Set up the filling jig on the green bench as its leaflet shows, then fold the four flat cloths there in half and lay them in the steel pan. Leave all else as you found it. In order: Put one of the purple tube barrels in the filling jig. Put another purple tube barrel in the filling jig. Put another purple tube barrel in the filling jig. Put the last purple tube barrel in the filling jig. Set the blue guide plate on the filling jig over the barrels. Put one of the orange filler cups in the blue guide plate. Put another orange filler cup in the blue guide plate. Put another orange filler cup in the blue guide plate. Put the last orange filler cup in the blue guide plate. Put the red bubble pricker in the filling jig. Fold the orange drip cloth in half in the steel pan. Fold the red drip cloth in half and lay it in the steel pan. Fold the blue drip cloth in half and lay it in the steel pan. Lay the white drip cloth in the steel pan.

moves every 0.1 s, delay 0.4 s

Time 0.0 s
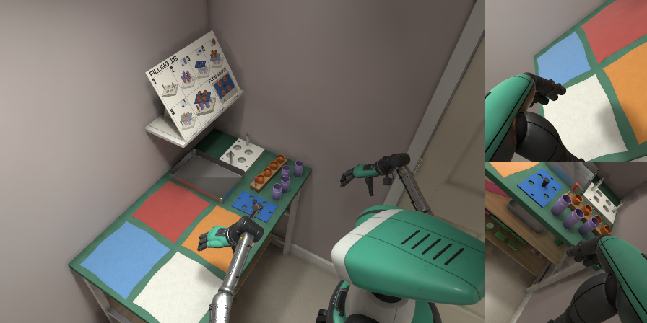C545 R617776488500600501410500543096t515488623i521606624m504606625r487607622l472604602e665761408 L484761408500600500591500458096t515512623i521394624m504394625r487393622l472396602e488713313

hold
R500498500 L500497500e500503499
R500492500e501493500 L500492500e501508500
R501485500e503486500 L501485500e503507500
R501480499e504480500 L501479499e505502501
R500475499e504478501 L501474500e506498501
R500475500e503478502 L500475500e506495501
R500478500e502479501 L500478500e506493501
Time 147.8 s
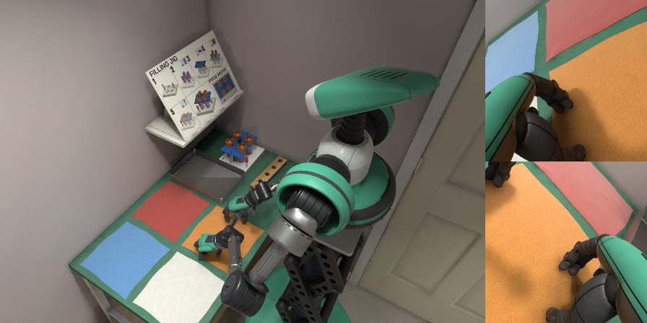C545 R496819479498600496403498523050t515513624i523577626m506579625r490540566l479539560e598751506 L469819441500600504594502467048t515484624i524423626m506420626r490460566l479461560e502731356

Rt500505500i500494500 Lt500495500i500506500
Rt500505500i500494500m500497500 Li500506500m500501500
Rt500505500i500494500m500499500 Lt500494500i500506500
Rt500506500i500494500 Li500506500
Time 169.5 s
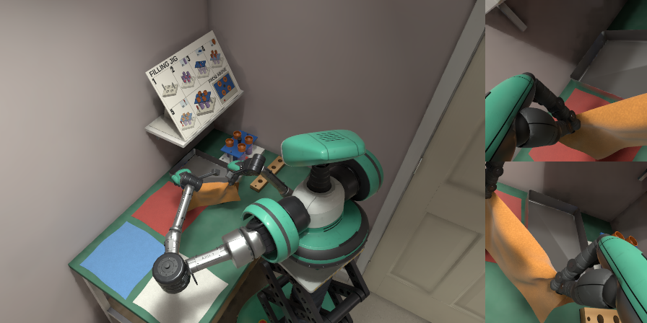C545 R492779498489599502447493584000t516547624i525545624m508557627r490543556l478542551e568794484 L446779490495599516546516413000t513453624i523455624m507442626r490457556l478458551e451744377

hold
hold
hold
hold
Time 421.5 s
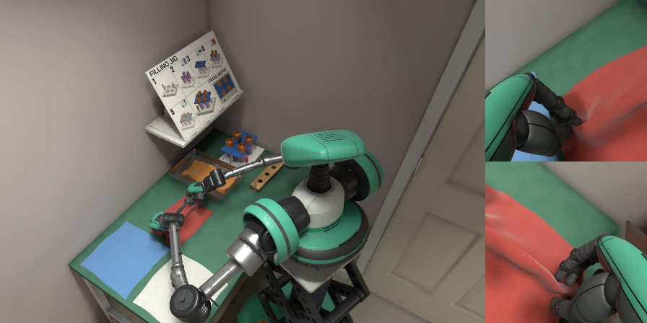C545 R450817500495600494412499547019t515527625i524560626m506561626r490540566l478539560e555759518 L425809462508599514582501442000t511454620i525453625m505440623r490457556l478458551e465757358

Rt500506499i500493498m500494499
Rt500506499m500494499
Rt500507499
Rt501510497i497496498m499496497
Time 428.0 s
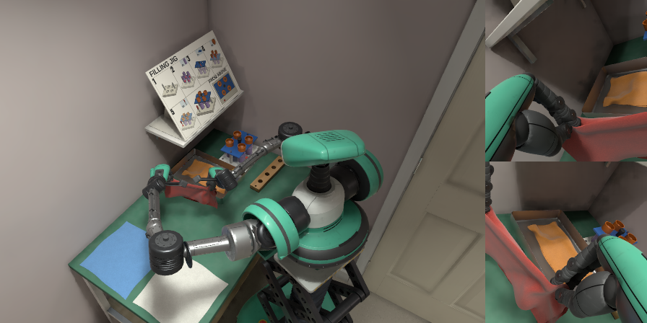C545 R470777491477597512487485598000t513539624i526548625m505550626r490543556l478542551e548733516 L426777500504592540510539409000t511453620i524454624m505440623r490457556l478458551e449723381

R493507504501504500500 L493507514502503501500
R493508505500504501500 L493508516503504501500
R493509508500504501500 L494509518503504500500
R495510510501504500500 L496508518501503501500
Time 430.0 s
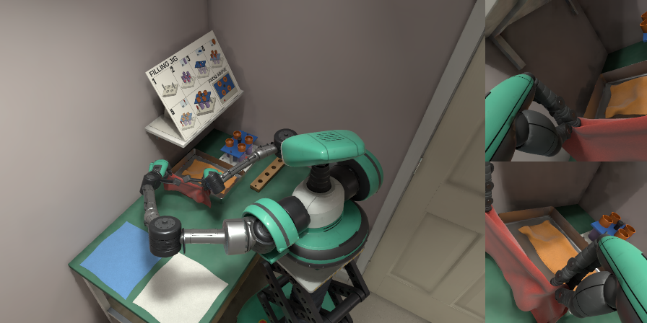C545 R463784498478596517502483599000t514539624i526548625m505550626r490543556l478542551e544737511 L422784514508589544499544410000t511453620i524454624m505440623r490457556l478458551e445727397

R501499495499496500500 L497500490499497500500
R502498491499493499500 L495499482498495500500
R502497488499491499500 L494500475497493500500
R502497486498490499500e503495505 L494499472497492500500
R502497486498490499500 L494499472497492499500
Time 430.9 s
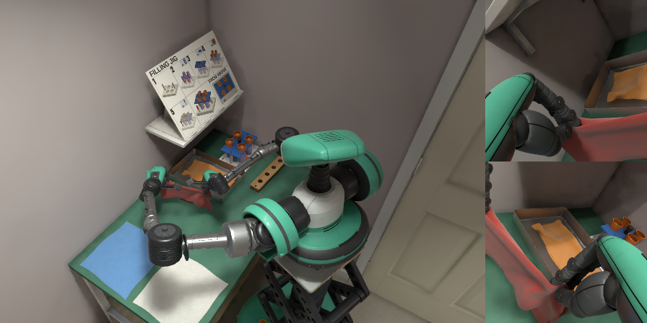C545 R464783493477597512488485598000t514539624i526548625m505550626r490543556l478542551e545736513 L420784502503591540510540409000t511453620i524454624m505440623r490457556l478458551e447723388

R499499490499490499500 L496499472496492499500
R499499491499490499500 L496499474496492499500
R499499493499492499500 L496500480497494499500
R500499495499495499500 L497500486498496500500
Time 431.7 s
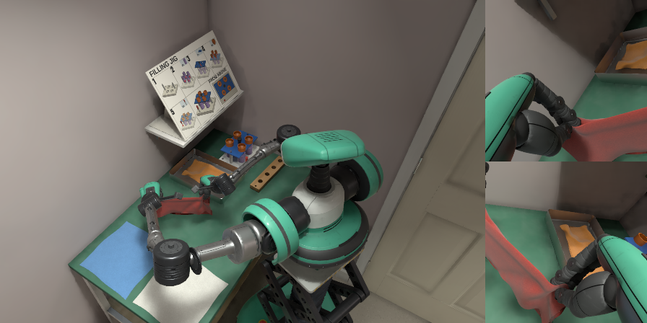C545 R463783484479598503463489592000t514539624i526548625m505550626r490543556l478542551e547735515 L418783480499595532530531410000t511453620i524454624m505440623r490457556l478458551e455716370

hold
hold
hold
hold
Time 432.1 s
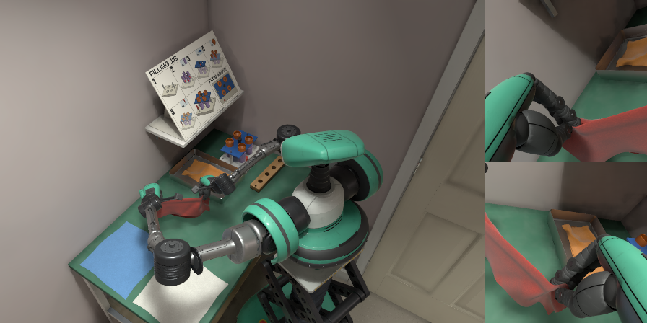C545 R463783483479598503463489592000t514539624i526548625m505550626r490543556l478542551e547735515 L418784478498595531531530410000t511453620i524454624m505440623r490457556l478458551e456715369

hold
hold
hold
hold
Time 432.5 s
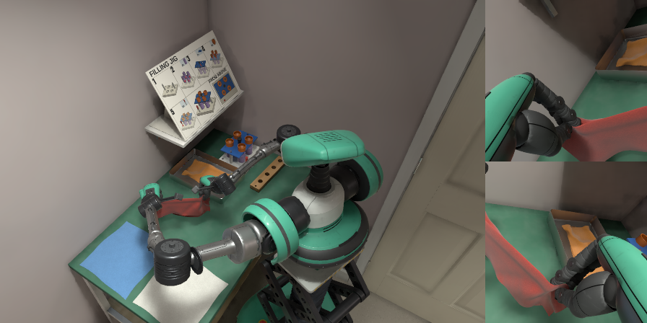C545 R463783483479598503462489592000t514539624i526548625m505550626r490543556l478542551e547735515 L418784478498595531531530410000t511453620i524454624m505440623r490457556l478458551e456715369

hold
hold
hold
hold
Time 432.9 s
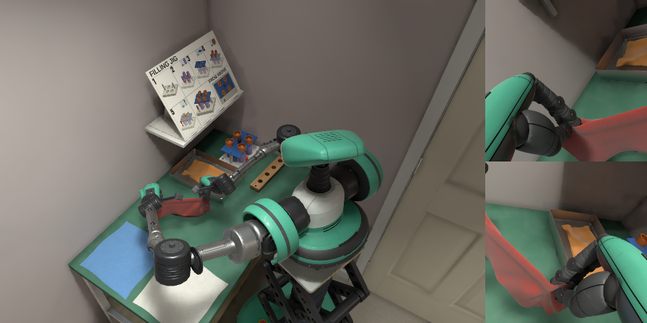C545 R463783483479598503463489592000t514539624i526548625m505550626r490543556l478542551e547735515 L418784478498595531531530410000t511453620i524454624m505440623r490457556l478458551e456715369

hold
hold
hold
hold
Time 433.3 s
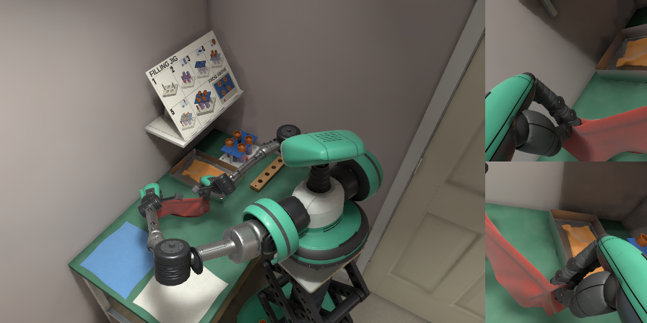C545 R463783483479598503463489592000t514539624i526548625m505550626r490543556l478542551e547735515 L418784478498595531531530410000t511453620i524454624m505440623r490457556l478458551e456715369

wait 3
Le500505497
Le499514495
Le499523492
Le500528490
Le500529493
Le502527494
L499499501
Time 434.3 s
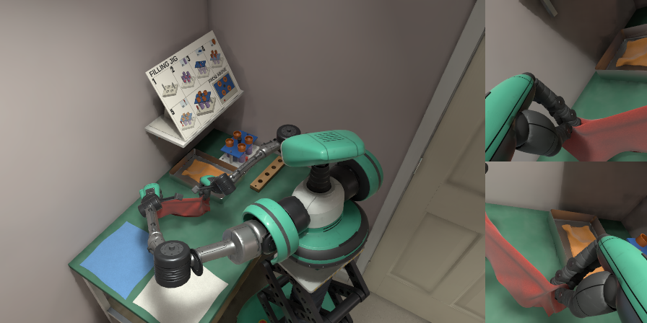C545 R463783483479598503463489592000t514539624i526548625m505550626r490543556l478542551e547735515 L418784478498595531531530410000t511453620i524454624m505440623r490457556l478458551e456717368

L499499501500500500500e499513499
Re501500501 Le500511499
L499500500
hold
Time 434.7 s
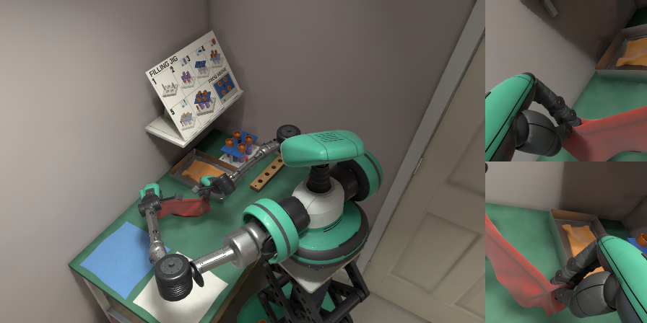C545 R463783483479598503463489592000t514539624i526548625m505550626r490543556l478542551e547735515 L417784478498595531531530410000t511453620i524454624m505440623r490457556l478458551e456729365

L499500500
hold
hold
hold
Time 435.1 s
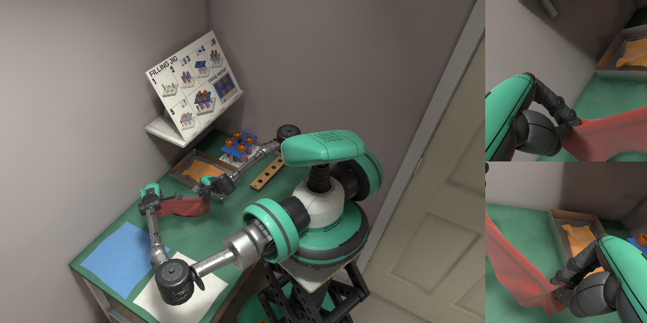C545 R463783483479598503463489592000t514539624i526548625m505550626r490543556l478542551e547735515 L417783478499595531531530410000t511453620i524454624m505440623r490457556l478458551e456733364

hold
L499500501
R501500501500500500500 L499500503500501501500
R502500502500501500500 L499499505501502501500
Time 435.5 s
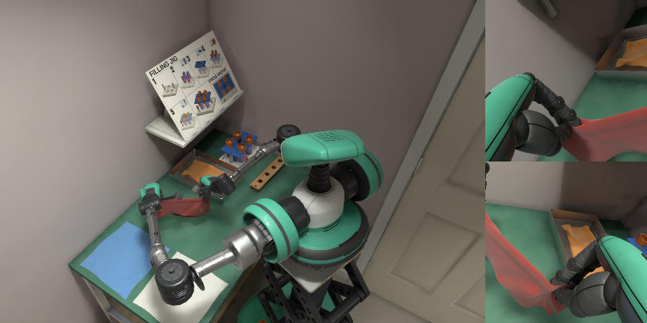C545 R463783483479598503462489592000t514539624i526548625m505550626r490543556l478542551e547735515 L418783478499595531531530410000t511453620i524454624m505440623r490457556l478458551e456733364

R502500502500502500500 L500500507
R502499502501502500500 L500500509501502500500
R502499503501503500500 L500499510502503501500
R502500504500504501500 L501499512502504501500
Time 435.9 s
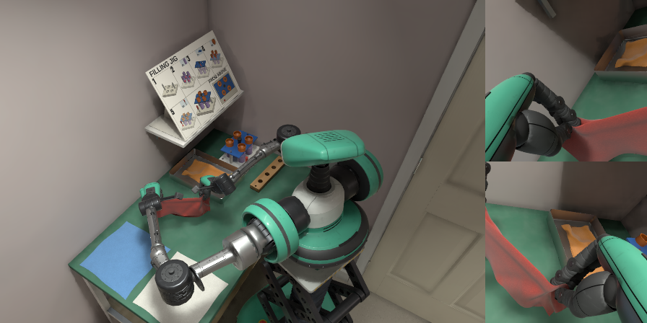C545 R463783484479598503463489592000t514539624i526548625m505550626r490543556l478542551e547735515 L418784479498595531530530409000t511453620i524454624m505440623r490457556l478458551e456734365

R502500504500504501500 L501500514502504501500
R503500504501505500500 L501501516502504501500
R503500505501505500500 L501500517503505501500
R502500505500506501500 L502500519503506501500
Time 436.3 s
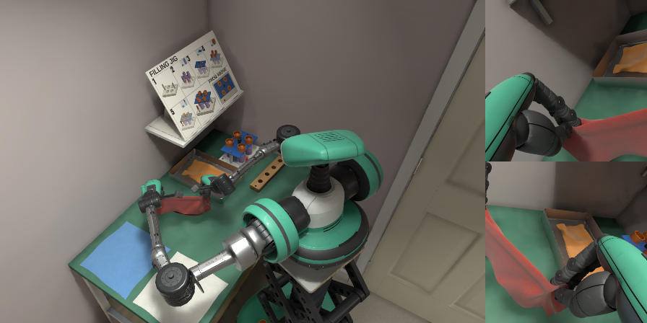C545 R464783485478598505468488594000t514539624i526548625m505550626r490543556l478542551e546735515 L418783483499594533526532409000t511453620i524454624m505440623r490457556l478458551e455742367

R502500506500507501500 L502500521503506501500
R502500506501507500500 L502500523503506501500
R501500506501506500500 L501501523504506501500
R500501507501506500500 L501501523504506501500
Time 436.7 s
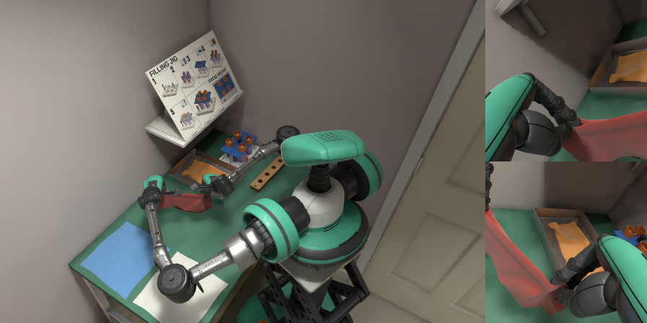C545 R464783487478597507476487596000t514539624i526548625m505550626r490543556l478542551e546736514 L419784490501593536519535408000t511453620i524454624m505440623r490457556l478458551e454752373

R499501507501507501500 L501501523503506501500
R499501508501507501500 L501501523503505501500
R499502508501506500500 L502501523504505501500
R500503509501505500500 L502503522503505501500
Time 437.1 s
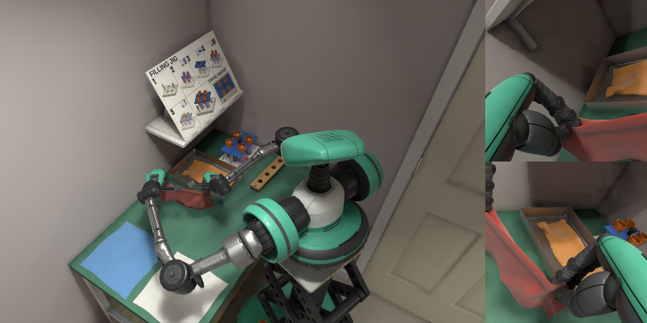C545 R464783490478597511486486598000t514539624i526549625m505550626r490543556l478542551e545736513 L420784500504592540510539409000t511453620i524454624m505440623r490457556l478458551e453761382

R500504510500504500500 L502504522502504501500
R501506512500504500500 L503505522502503501500
R502508514500503500500 L503507522502503501500
R503508515501502500500e504500506 L503508522502502501500
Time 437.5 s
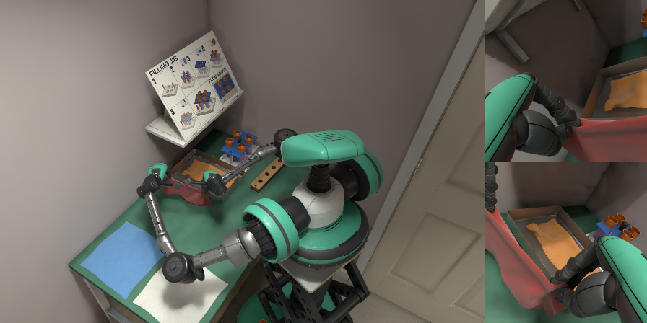C545 R463784494478596515497484599000t514539624i526549625m505550626r490543556l478542551e544737511 L421785510507590543502543410000t511453620i524454624m505440623r490457556l478458551e453766393

R504508515501502500500 L504507522502502501500
R505508515500502501500 L505508521
R506508516 L506508520501501500500
R508508516 L507508520
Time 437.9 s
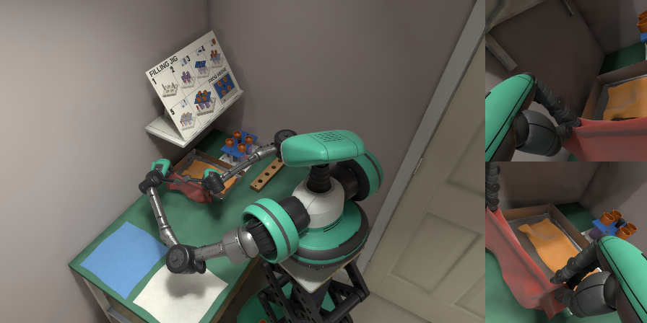C545 R464787500478596517503484599000t514539624i526549625m505550626r490543556l478542551e545739512 L422787519509589545497545411000t511453620i524454624m505440623r490457556l478458551e454769403

R510508517 L508507520
R511508517 L509508520
R511508517500500499500 L510507520
R511509517 L510507519
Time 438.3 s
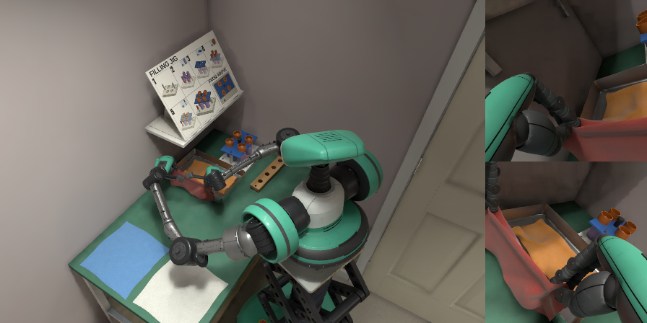C545 R465790508478596518506483598000t514539624i526549625m505550626r490543556l478542551e547739515 L425791528510588546495547412000t511454620i524454624m505440623r490457556l478458551e456771411

R511509517 L510508519
R512509518 L510509519
R512509517 L510509519
R512510517 L510509518
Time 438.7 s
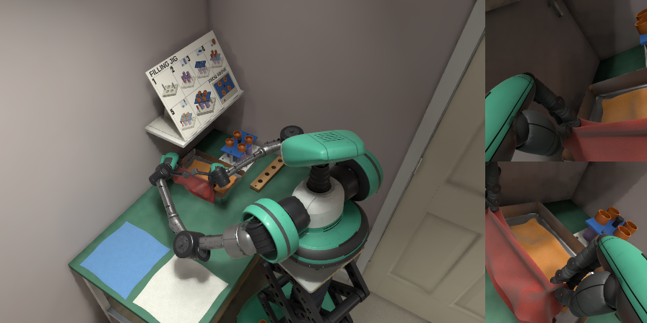C545 R469793516478596518507483598000t514539624i526549625m505550625r490543556l478542551e552741521 L429794536510588546495547412000t511454620i524454624m505440623r490457556l478458551e458772418

R512510516 L510509518
R512510516 L510509518
R512511516 L510510518
R512511516 L510510517
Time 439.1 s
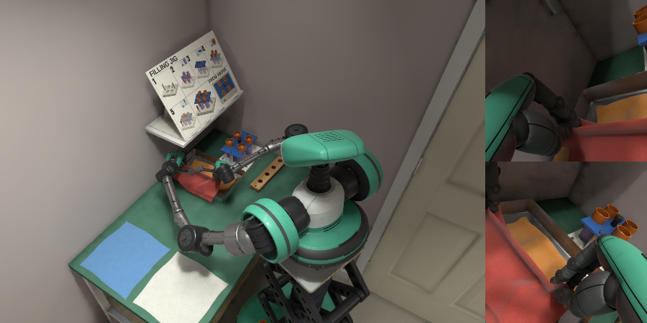C545 R474797523479596518506483598000t514539624i526549625m505550625r490543556l478542551e557743526 L434798544510588546495547412000t511454620i524454624m505440623r490457556l478458551e460773425

R511511516 L510510517
R511510514500499500500 L509509516
R510509513 L508508515
R509508511 L507507513
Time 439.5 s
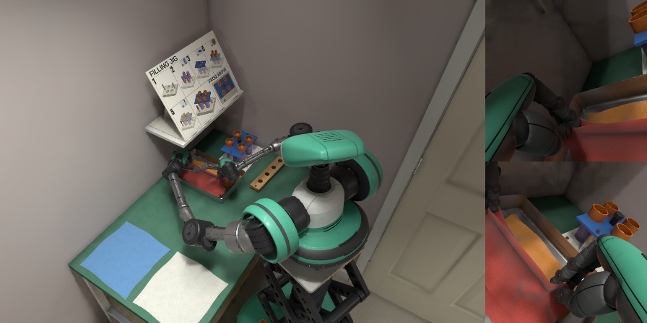C545 R478802531479596518506483598000t514539624i526549625m505550626r490543556l478542551e563744530 L438803551510588546495547412000t511454620i524454624m505440623r490457556l478458551e463774431

R508508510 L506506511
R507507509 L506506510
R507506508 L505505509
R506505506 L504504508
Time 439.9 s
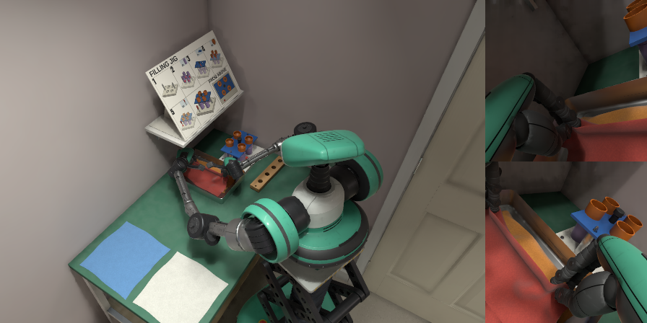C545 R482806537478596518506483598000t514539624i526549625m505550625r490543556l478542551e568746533 L442807558510588546495547412000t511454620i524454624m505440623r490457556l478458551e467773438

R504504505 L502503507
R503503503 L501502505
R503502502 L501501503
hold
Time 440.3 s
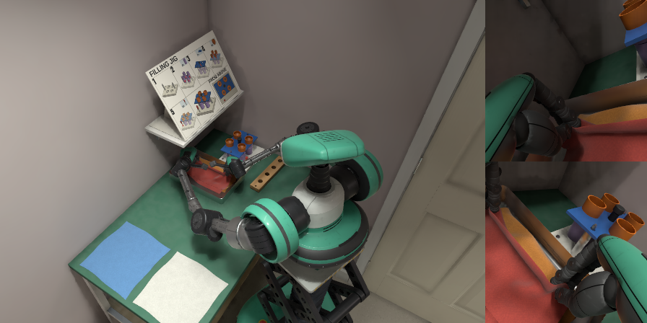C545 R485809542479596518506483598000t514539624i526549625m505550625r490543556l478542551e572747535 L444810562510588546495547412000t511454620i524454624m505440623r490457556l478458551e470773442

hold
hold
R500502498 L499501500
R500503498 L499502500
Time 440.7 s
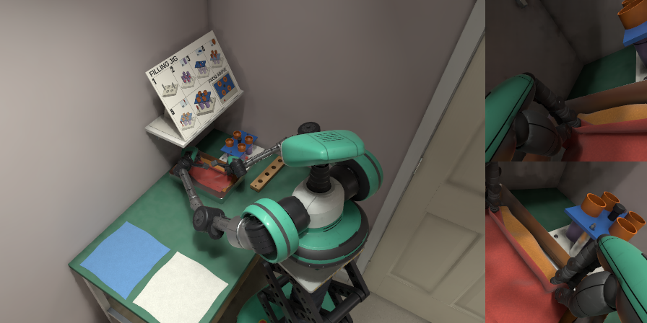C545 R486810543479596518506483598000t514539624i526549625m505550625r490543556l478542551e573747535 L445811564510588546495547412000t511454620i524454624m505440623r490457556l478458551e471772445

R499505497 L499503500
R498506496 L498503499
R498506496 L498503498
R498506495 L498504498
R497505494 L498503498
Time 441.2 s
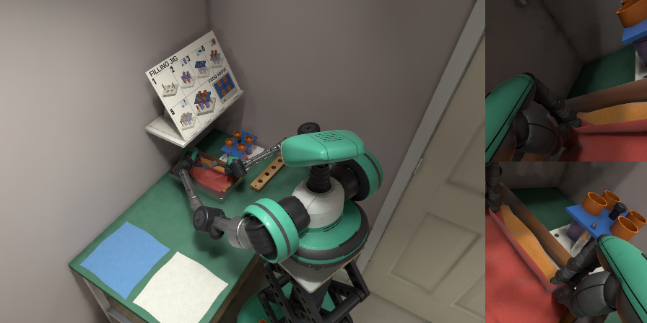C545 R486810543479596518506483598000t514539624i526549625m505550625r490543556l478542551e573748535 L445811563510588546495547412000t511454620i524454624m505440623r490457556l478458551e471772445

R497504494 L498502498
R497503495 L498502499
R498502496 L499501499
hold
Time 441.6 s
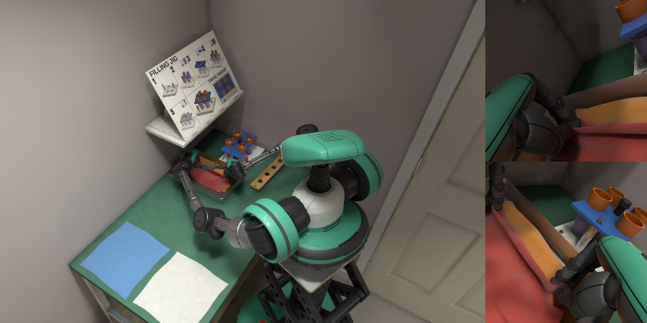C545 R484813541479596518506483598000t514539624i526549625m505550625r490543556l478542551e571749534 L445813563510588546495547412000t511453620i524454624m505440623r490457556l478458551e472773445

Ri493485493 L499500500
hold
hold
Ri495483492
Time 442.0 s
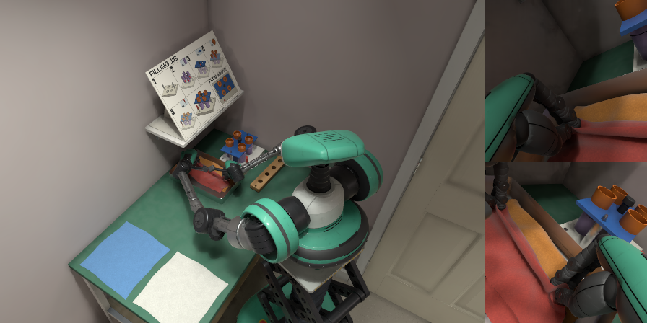C545 R483814540479596518506483598000t514539624i526549625m505550625r490543556l478542551e569750533 L444813562510588546495547412000t511453620i524454624m505440623r490457556l478458551e472773444

hold
R502500500 L500499501
R504499502 L501499502
R505498503 L502498503
R506497505 L502498504
R506497506 L502498504
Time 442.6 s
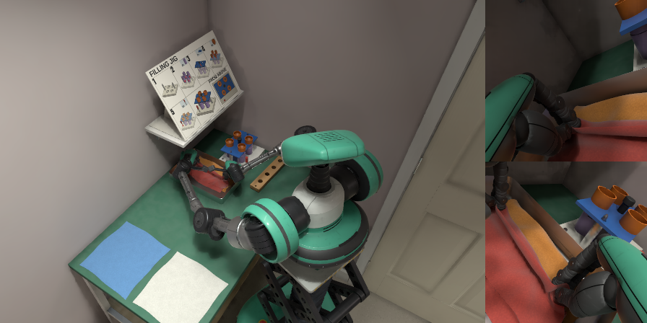C545 R483814540478596518506483598000t514539624i525550626m505550625r490543556l478542551e569750533 L444814562510588546495547412000t511453620i524454624m505440623r490457556l478458551e472773444

R506497505 L502498504
R505498504 L501498504
R504498503
L500499502
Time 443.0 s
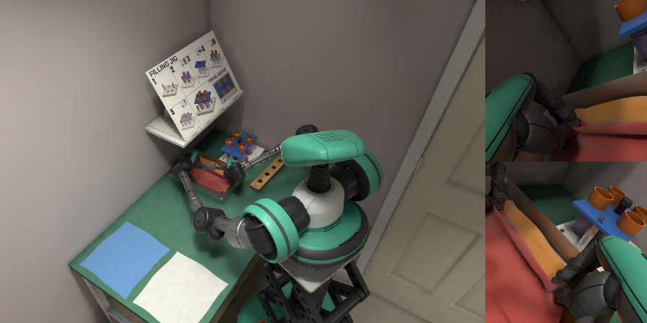C545 R485813542478596518506483598000t514539624i525550625m505550625r490543556l478542551e571750534 L445813563510588546495547412000t511453620i524454624m505440623r490457556l478458551e472773445

L500499501
hold
hold
hold
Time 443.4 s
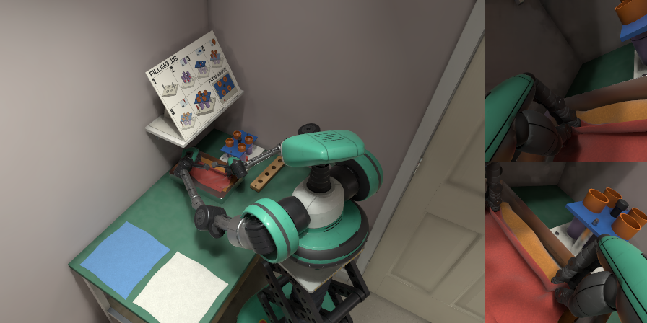C545 R486812544478596518506483598000t515539624i525550626m505550625r490543556l478542551e574749535 L446813564510588546495547412000t511454620i524454624m505440623r490457556l478458551e473772446

Rt504526488i494486494m500487493l500500501 Lt507485493i495510495m500505498r499500501
Rt502511495i498501500m501500497r500500503l501498502 Lt505499499i499497500m500499500r500501502l500501501
Rt501490500i500514500m501514500r500497505l500499504 Lt505518503i502481502m501491502r500502506l501502506
Rt500481501i501520500m502519500r500497509l500498505 Lt506525504i503478501m501488502r500502509l501503506
R501500500t499477501i500519498m501519500l500499504 Lt506527504i501479500m501489502l501501507
Rt499487501i499512499m500512501 Lt501514502i500488500m500495501
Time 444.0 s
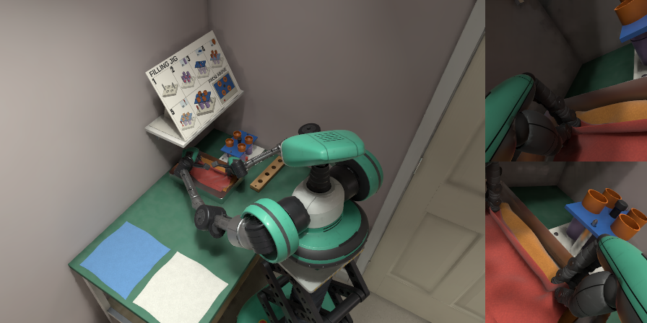C545 R486812544478596518506483598000t515540624i525550626m505550625r490543556l478542551e574749535 L446813565510588546495547412000t511453620i523453624m505440623r490457556l478458551e473772446

Rt500496500m500506500l501500502 Lt500504501i500495500r500500502l500500502
Rr500500501 Ll500500501
Rl500500502 Lt500499500
hold
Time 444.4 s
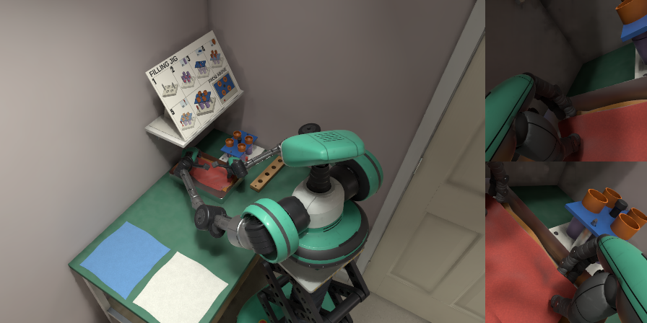C545 R487812544479596518506483598029t515525624i525569626m506567625r490540564l478540556e574749536 L446813565510588546495547412030t515475624i523432625m506429625r490460564l479461557e473772446

Rm500499500l500500501
hold
hold
hold
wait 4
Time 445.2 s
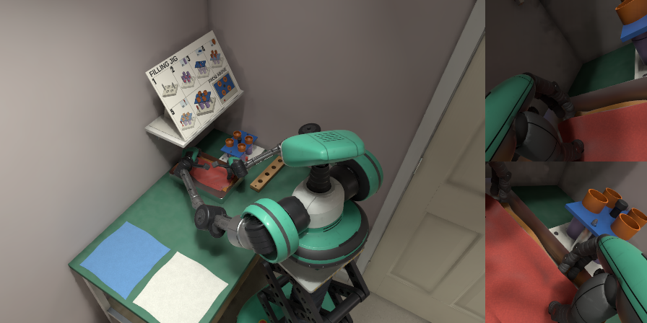C545 R487812544479596518505483598037t515521624i524573625m506572625r490540566l478539559e574749536 L446813565510588546495547412037t515479625i523428626m506427625r490460566l478461560e473772447

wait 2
R500496500 L500496500
R500492499 L500492499
R500486499 L499487498e492497494
R499483497 L499483497e490496493
R497484493 L497483495
R495488489499499499500 L496488492
R493492485499498497500e490494496 L494493489
R491495482499498497500e487495494 L492495487
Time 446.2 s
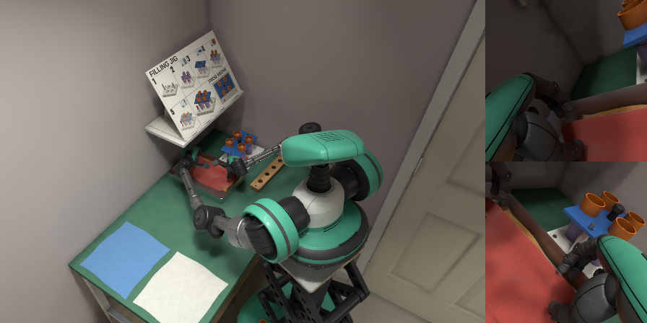C545 R487809544479596518505483598037t515521624i524573625m506572625r490540566l478539559e574748536 L446810564510588546495547412037t515479625i523428626m506427625r490460566l478461560e471771445

R491497480499498497500e486498493 L491496485
R491497480498498497500 L492496485
R491496481498498497500 L492497486
R492496483 L492496488
